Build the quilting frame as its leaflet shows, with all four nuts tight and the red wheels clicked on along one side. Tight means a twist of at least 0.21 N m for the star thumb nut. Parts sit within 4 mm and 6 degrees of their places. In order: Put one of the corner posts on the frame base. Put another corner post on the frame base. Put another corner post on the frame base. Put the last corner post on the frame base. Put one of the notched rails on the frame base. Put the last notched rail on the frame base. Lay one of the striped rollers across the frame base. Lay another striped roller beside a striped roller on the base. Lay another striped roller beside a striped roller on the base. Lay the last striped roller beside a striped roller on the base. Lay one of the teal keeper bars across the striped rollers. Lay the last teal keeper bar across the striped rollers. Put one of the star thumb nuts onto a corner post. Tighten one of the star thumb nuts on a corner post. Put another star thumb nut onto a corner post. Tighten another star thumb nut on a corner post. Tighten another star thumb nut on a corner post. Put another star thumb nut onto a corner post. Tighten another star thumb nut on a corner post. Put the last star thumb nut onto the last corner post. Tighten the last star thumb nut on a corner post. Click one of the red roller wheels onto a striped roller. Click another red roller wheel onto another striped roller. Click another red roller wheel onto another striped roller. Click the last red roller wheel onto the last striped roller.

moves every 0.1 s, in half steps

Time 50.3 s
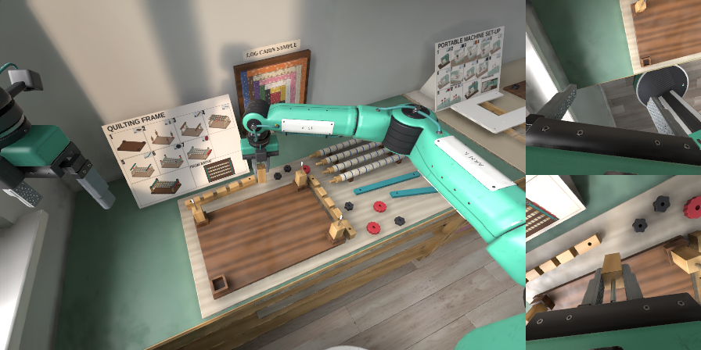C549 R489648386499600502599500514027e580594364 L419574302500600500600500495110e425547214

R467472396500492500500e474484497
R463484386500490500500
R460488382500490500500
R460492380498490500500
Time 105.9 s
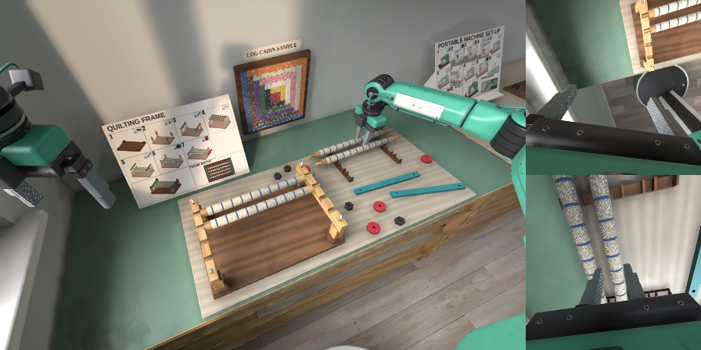C549 R586658430499600501537501407031e645596357 L420574303500600500600500495110e425547214

R498516496
R498532496
R498544496
R498546496
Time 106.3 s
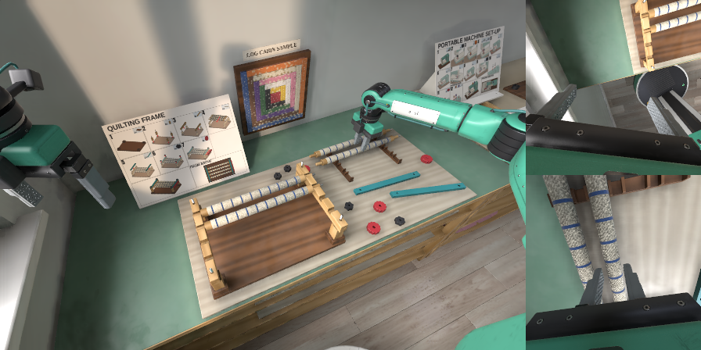C549 R586666429499600501537501407031e644598357 L420574303500600500600500495110e425547214

R500538498
R500524498
R500512496
hold
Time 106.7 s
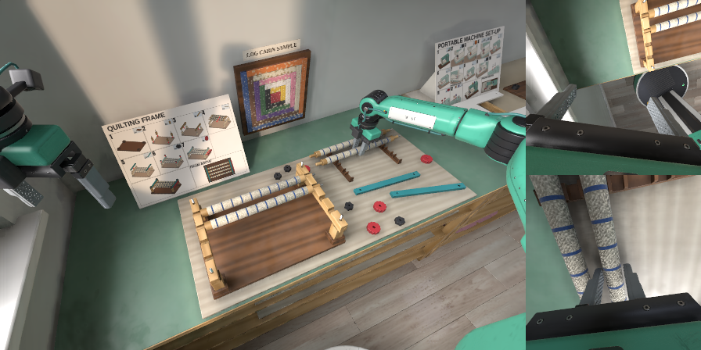C549 R586671429499600501537501407031e643600357 L420574303500600500600500495110e425547214

hold
R500496498500500500469
hold
hold
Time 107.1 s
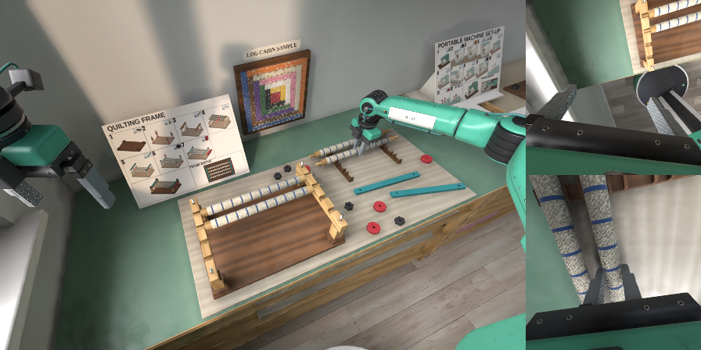C549 R586671429499600501537501407024e643600357 L420574303500600500600500495110e425547214

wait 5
R498496496
hold
hold
hold
R500488498
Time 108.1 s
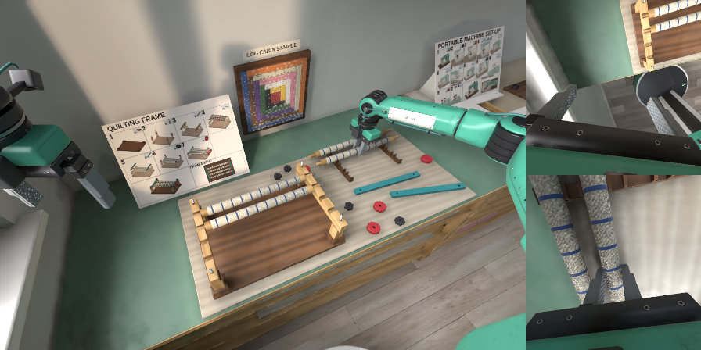C549 R585671429499600501537501407024e643600357 L420574303500600500600500495110e425547214

R500478498
R498456496
R494434490
R481414479
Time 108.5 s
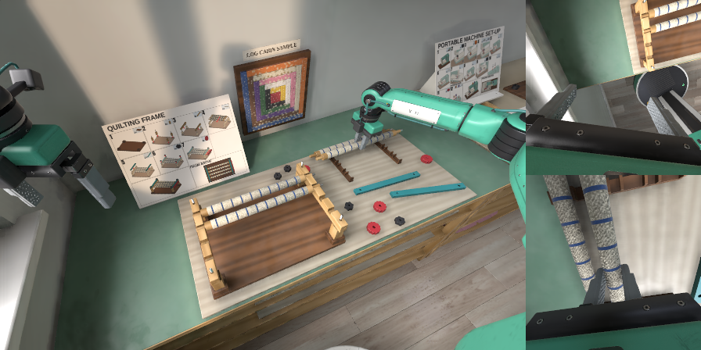C549 R585661428499600501537501407024e645598357 L420574303500600500600500495110e425547214

R470404467e498472504
R452404452e496470504
R441408439
R433412433
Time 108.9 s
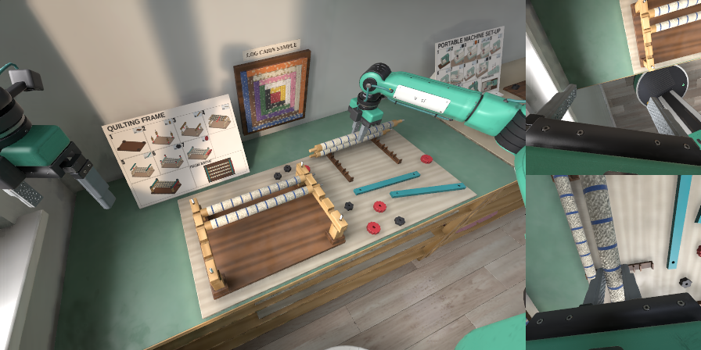C549 R574642418499600501537501407024e645593357 L419574303500600500600500495110e425547214

R431414431
R428428424
R422444420
R416464416
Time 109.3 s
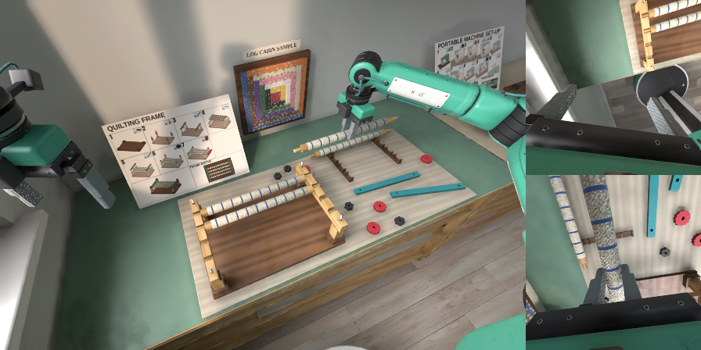C549 R559628402499600501537501407024e641589359 L420574303500600500600500495110e425547214

R412480412
R410492410e443490519
R408496408
R408496408500500500500
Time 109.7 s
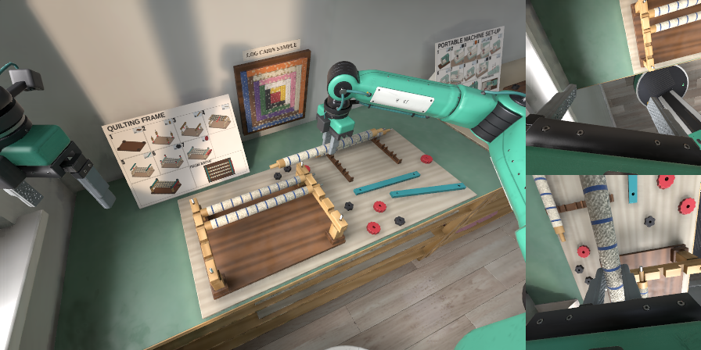C549 R540627384500600501537501407024e630588362 L419574303500600500600500495110e425547214

R408496406
R408498408
R410500408
R410504408e407496510
